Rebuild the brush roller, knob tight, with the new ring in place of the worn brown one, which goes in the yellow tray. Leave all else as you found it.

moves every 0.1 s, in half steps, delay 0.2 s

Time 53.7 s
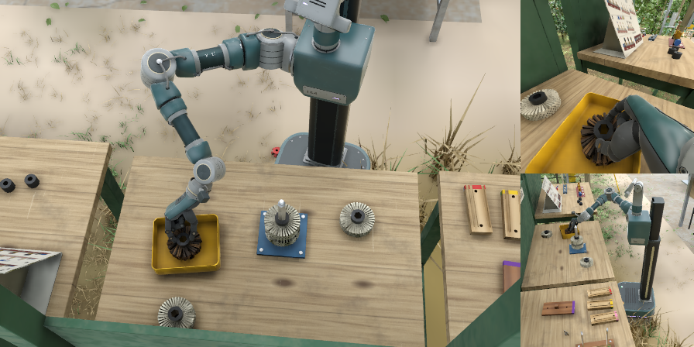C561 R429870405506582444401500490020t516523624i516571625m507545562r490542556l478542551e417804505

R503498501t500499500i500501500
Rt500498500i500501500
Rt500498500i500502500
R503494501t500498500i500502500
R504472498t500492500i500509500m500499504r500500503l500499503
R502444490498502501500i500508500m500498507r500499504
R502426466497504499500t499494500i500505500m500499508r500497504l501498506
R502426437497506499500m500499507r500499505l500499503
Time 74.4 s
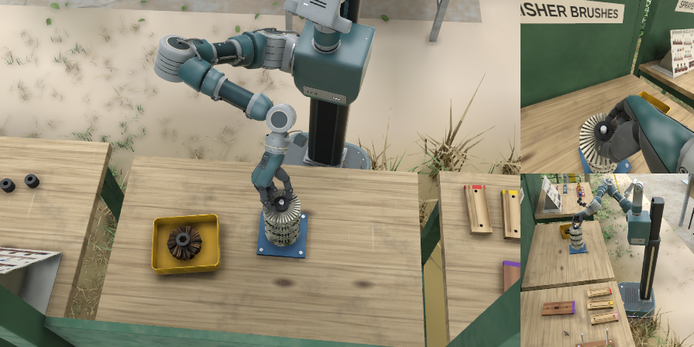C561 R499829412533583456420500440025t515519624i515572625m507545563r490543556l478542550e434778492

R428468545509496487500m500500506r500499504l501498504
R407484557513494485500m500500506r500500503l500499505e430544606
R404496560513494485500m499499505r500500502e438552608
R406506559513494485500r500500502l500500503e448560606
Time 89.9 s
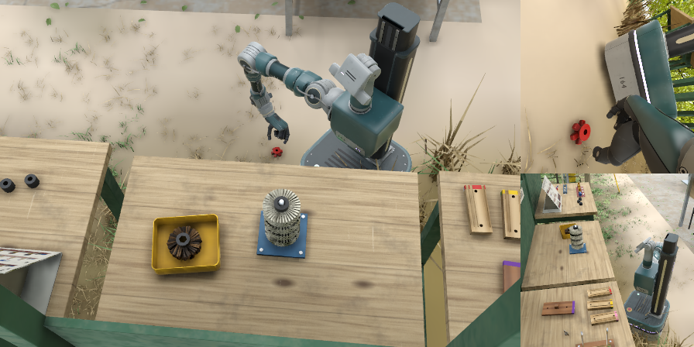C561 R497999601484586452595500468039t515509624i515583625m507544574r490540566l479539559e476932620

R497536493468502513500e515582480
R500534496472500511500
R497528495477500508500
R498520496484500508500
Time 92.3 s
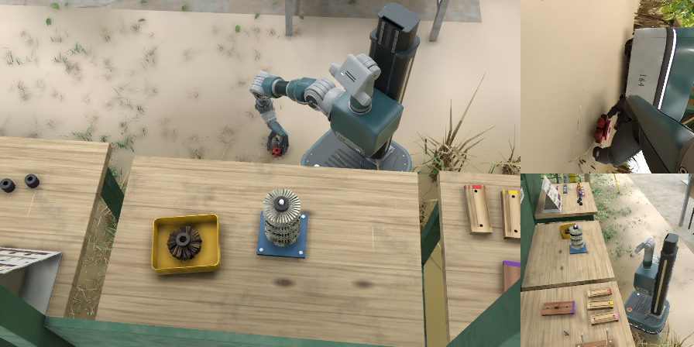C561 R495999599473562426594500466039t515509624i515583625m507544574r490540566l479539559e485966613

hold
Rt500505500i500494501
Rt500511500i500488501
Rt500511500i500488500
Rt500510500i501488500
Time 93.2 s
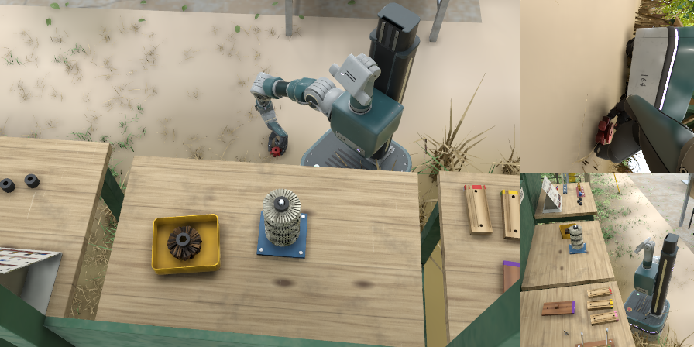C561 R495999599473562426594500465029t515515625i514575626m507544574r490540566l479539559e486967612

Rt502523495i503479495m500500497r500500497l501500497
Rm500500497r500500497
Rm500500497r500500497l500500498
Ri502478495m500500497r500500497l500500498
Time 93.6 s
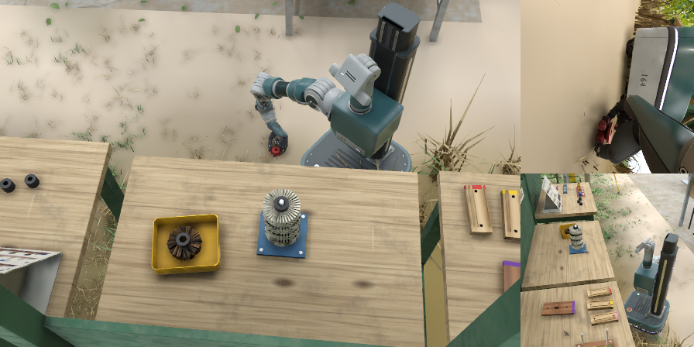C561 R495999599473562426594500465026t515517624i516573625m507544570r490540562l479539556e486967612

hold
R500492500504500500500m500500497r500501497l500501498
R500480500510500498500
R497472499517500494500m500500497l500501498
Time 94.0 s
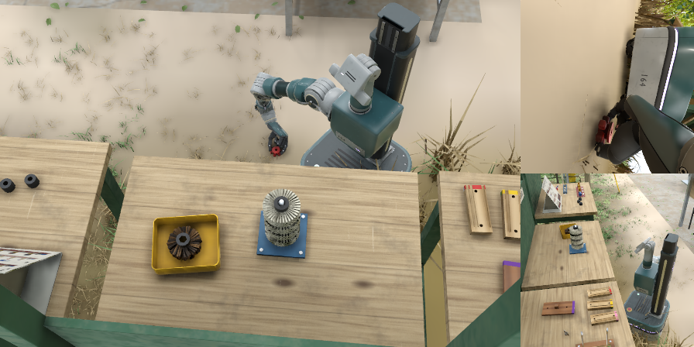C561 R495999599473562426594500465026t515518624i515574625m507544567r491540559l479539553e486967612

R499478498526500490500
R498482496534500488500i503477494m500501498r499501499l500501499
R498486496536500488500
R496486495536500488500
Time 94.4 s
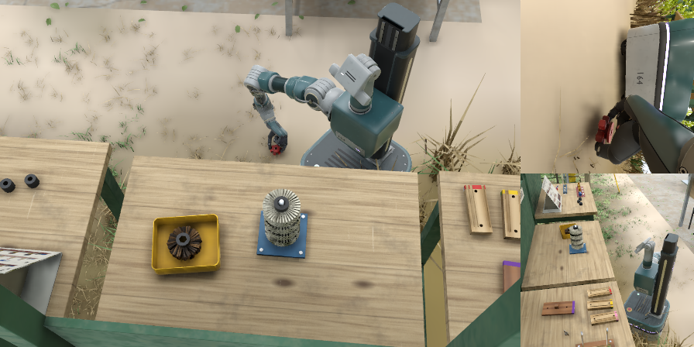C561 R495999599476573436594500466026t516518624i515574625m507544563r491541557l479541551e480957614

R498488496535500486500t501520496r500502499
R496488495535500486500e489460505
R496488495536500488500e495466509
R496490495536502488500e495472504
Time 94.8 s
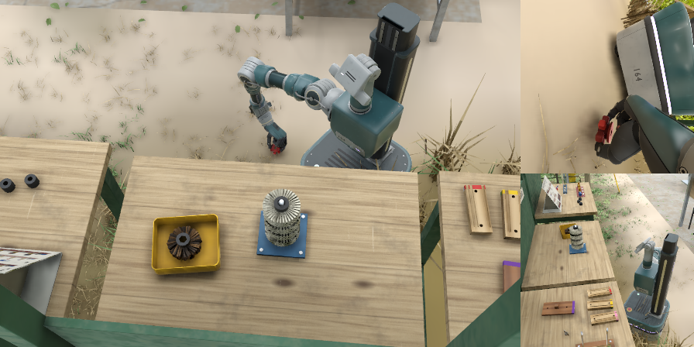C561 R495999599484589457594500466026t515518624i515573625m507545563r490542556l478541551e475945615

R495490494536502488500e491480495
R496490495536502488500e489488492
R496490495536500488500e487490486
R496492495535500486500e488502484
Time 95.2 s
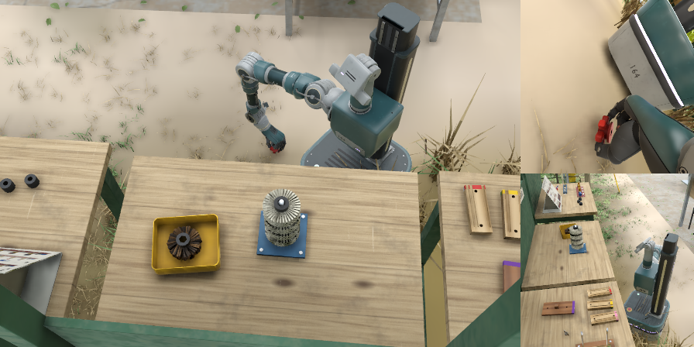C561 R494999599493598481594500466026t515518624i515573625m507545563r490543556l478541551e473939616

R493492494535502486500e485504478
R496494497538502487500e486510475
R494494496538502487500
R495496498538500487500e486518469
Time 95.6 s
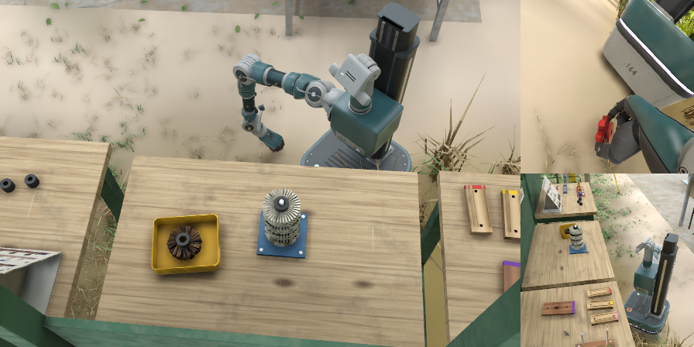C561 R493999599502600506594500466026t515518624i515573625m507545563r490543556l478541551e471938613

R493496499536500488500e488526470
R494500501536500488500
R493502499536502488500e492538464
R493504499538502487500
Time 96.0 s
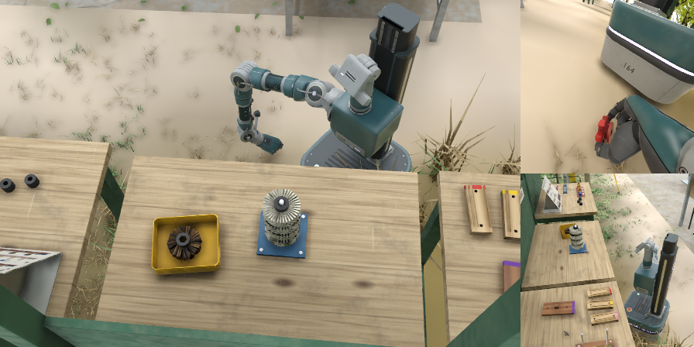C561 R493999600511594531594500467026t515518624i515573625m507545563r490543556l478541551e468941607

R496506500538500487500e498550457
R494510496536500488500
R496510497536500488500
R496510497536500488500
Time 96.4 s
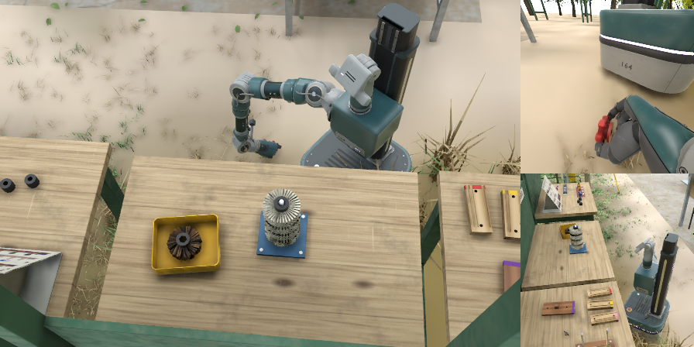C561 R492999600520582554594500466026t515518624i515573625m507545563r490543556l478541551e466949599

R498512496536500488500
R498512496532500489500
R498508496529500491500e524556458
R499510498521500493500e527548472
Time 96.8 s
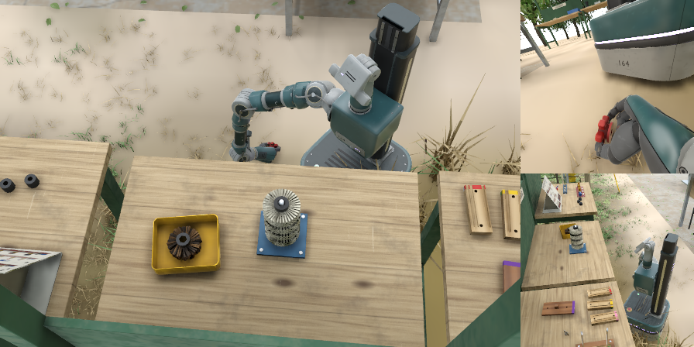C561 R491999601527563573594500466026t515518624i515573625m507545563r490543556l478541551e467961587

R500516500
R500518500
hold
hold
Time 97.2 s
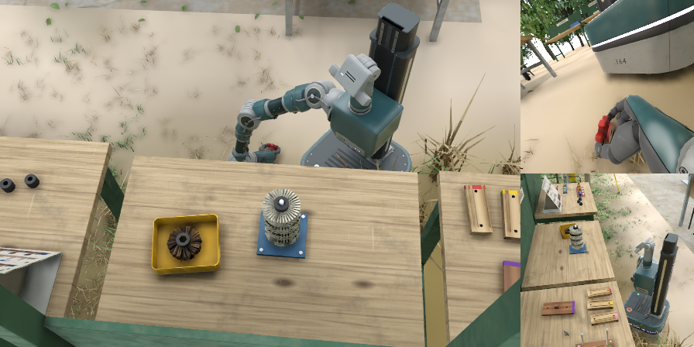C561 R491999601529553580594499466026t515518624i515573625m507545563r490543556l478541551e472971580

hold
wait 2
R499500498t501510499i501489498
R498500496t499500500i500499500
R498500490t500499500i500501500
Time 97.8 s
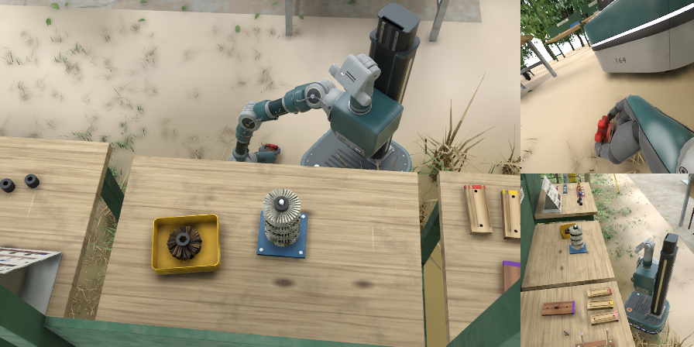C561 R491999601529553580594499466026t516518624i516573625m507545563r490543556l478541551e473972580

R496500486t500499500i500502500
R494498483t500499500i500502500
R494498483t500498500i500502500
R494496483t499491500i500510500m500499504r500499504l500500502
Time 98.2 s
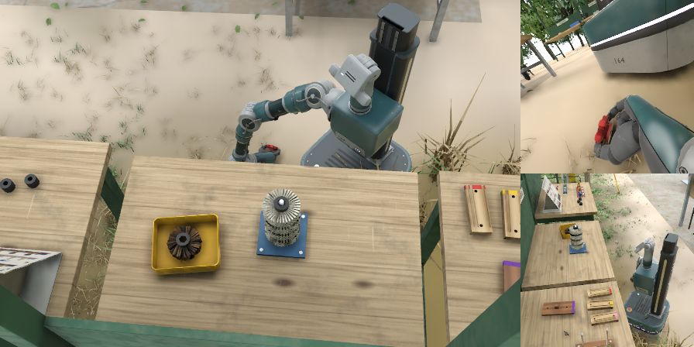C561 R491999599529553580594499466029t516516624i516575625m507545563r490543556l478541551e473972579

R496496486t499490500i500512500m500499506l500499503
R496494491t499494500i500508500r500498507l501498506
R497494495t500499500i500502500m500500506r500500504
R499488498493500503500t500502500m500500506r500501503l500500503
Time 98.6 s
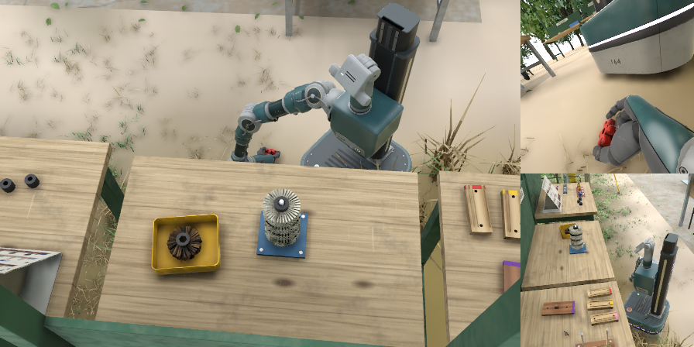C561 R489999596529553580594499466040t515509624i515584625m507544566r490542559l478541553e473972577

R501482502484500508500r500500502l500500502
R502482504472500511500l500500502
R502486504466500512500
R502488504462500513500r500499501
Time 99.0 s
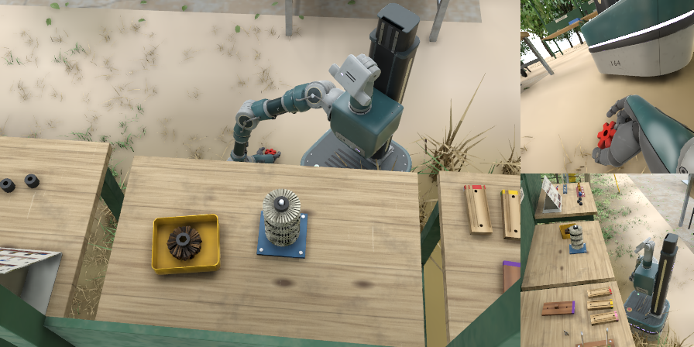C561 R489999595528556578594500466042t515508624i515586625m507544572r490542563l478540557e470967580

R502488504463500515500r500499501
R503488505462500513500
R503490505462500513500r500500501
R503490505462500513500r500500501
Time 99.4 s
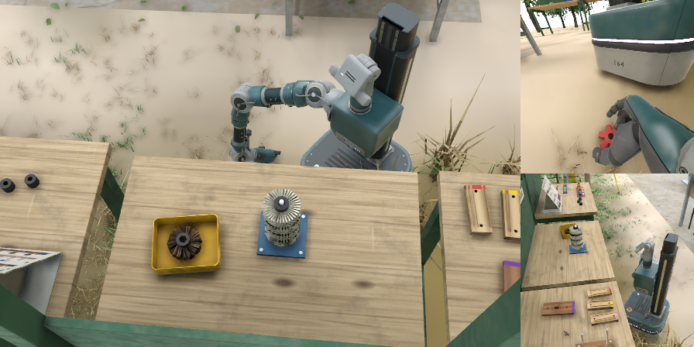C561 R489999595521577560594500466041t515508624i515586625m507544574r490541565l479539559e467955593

R503490505462500513500
R503490507462500513500
R503490507463500515500
R503492507463500515500
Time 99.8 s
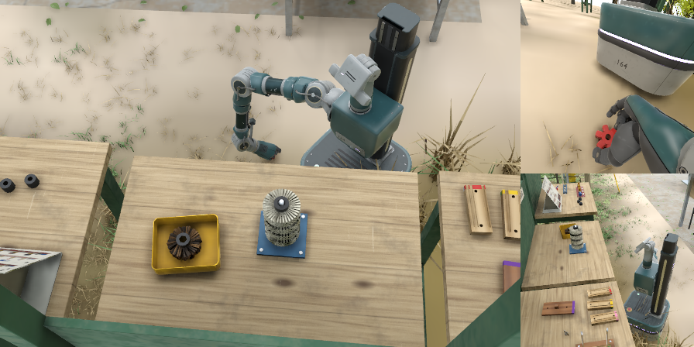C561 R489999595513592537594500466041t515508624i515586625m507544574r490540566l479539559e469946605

R503492507464500512500
R501494506469500510500
R500496504477500508500
R501498502487500506500
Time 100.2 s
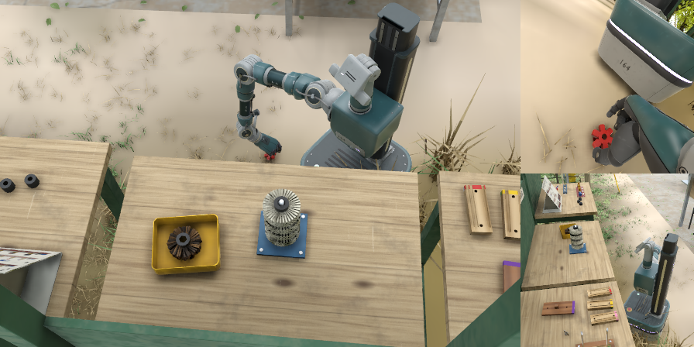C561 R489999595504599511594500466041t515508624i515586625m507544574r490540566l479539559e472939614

hold
hold
hold
hold
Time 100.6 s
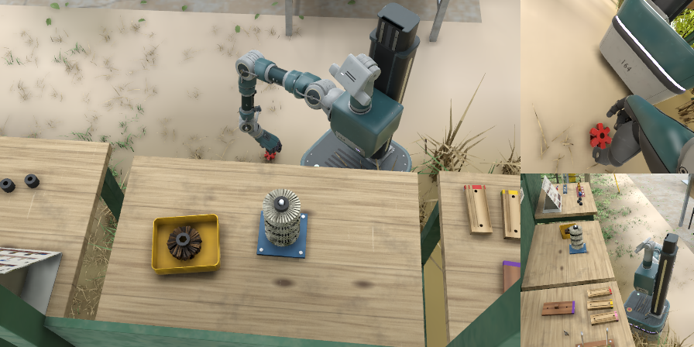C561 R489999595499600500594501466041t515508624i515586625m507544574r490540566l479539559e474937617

R496516491500496500500
R490532483500494500500
R491538485500494500500
R495532494500496500500
R499520498
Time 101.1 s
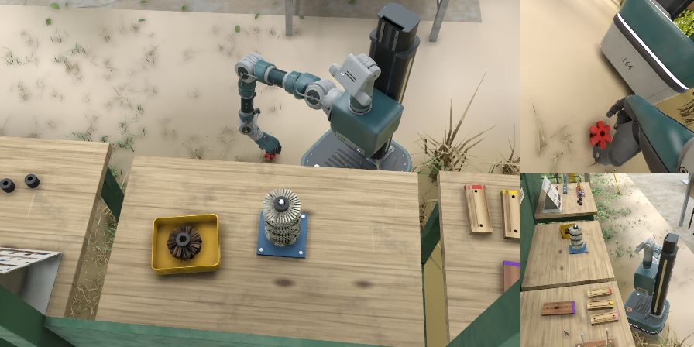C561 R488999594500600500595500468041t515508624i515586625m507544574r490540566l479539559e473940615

hold
hold
hold
hold
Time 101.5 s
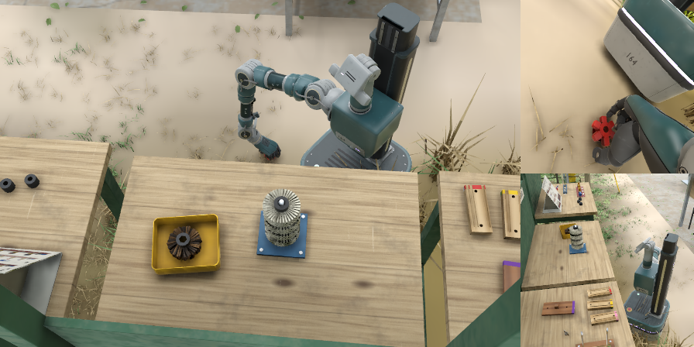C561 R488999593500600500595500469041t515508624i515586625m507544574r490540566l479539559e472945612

Rt500503500i500497500
Rt500509500i500491500
Rt500512500i500488500
Rt500511500i500488500
Rt500509500i500488500
Rt500508500i500489500
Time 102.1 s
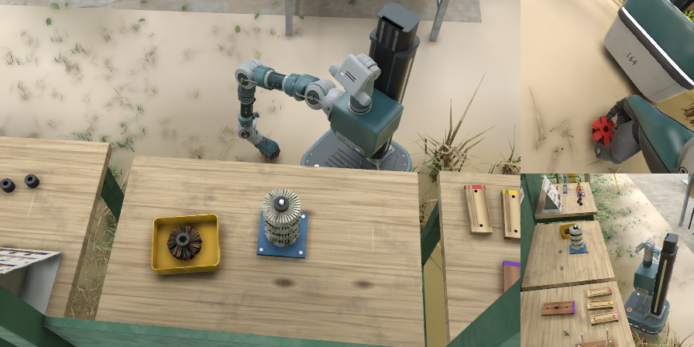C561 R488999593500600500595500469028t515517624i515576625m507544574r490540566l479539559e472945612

Rt500504499i500494498r500500499
Rt501512497i501487496m500500497r500500497l500500498
Rt502520495i503481494
Ri503482495m500500497r500500497l501500497
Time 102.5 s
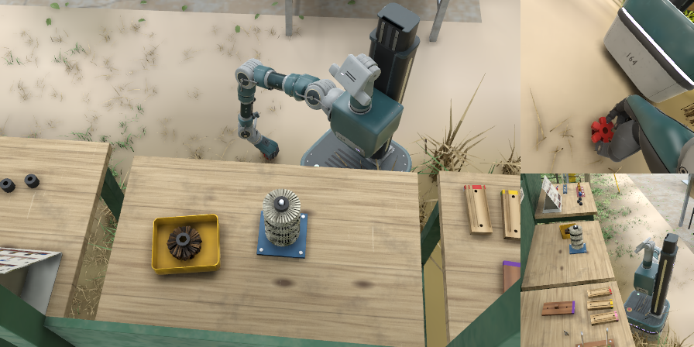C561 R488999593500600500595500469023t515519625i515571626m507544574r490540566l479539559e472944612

Rt502521495i503479494m500500497r500500497
Rm500500497r500500497l501501498
Rm500500497r500500497l500501498
R500496500t502521495m500500497r500500497l500500498
